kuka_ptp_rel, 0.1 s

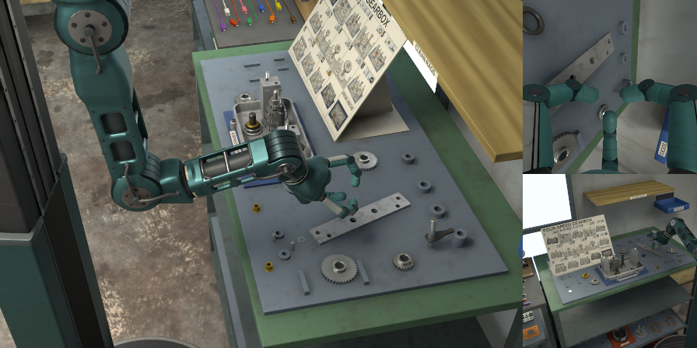R joints -8 -2 110 24 -89 20, 503 121 960, 80 22 -56, 59 -43 68, 31, tips 0 -24 136, 21 12 136, -20 12 136. Torso joints 797. Base. Camera 385 -923 1941, -5 75 -66, 100 6 -1

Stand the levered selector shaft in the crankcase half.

PTP_REL {A1 2.01, A2 3.58, A3 -3.99, A4 3.81, A5 -0.25, A6 4.77}
GRIP(30.4)
